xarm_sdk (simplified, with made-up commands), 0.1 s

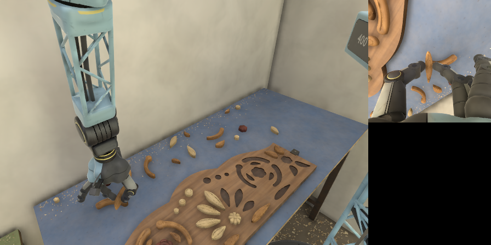R 728 34 77, 3 -1 -100, 100 4 3, 15, tips 0 -22 176, 30 109 169, 0 17 178, -30 109 169. Base. Camera 404 424 661, 20 -80 -56, -98 -21 -4
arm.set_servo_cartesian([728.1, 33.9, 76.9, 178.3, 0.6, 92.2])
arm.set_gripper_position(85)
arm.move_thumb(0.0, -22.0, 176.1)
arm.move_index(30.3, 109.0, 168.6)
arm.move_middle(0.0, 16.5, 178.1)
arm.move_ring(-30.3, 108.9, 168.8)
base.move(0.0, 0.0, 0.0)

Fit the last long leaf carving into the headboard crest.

arm.set_servo_cartesian([662.3, 12.7, 76.7, 178.9, 0.3, 86.7])
arm.set_gripper_position(3)
arm.move_thumb(0.0, -18.9, 175.4)
arm.move_index(30.3, 109.6, 168.3)
arm.move_middle(0.0, 11.5, 176.5)
arm.move_ring(-30.3, 108.7, 168.9)
